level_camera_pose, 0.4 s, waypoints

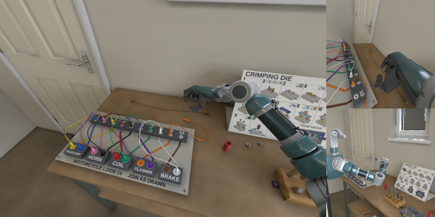R 104 409 445, -47 88 2, -47 -26 85, 11, tips 17 29 106, 18 66 108, 6 43 74, -10 40 66, -21 39 59. Base. Camera 1430, 0 69 72, 100 0 0
R526602361453588502453474585011t500500500i500500500m500500500r500500500l500500500 B500500500

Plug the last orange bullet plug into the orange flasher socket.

R530603366447585509496487599011r500500499
